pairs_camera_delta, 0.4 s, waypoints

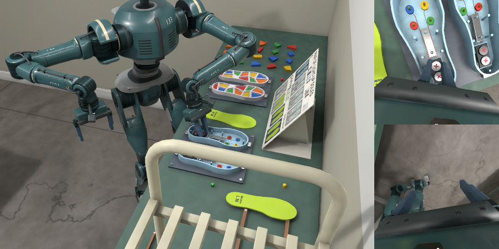R -347 28 1333, 2 75 66, -86 35 -38, 110. L 68 31 1458, 28 88 38, -74 45 -50, 22. Base. Camera 1850, -2 -76 -65

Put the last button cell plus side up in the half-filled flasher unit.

R: position x=+0 y=+0 z=+0 | L: position x=+0 y=+1 z=+1 rotation rx=+0.5 ry=-0.1 rz=+0.1 grip=+15 | base forward=+0 left=+0 turn_left=+0.0
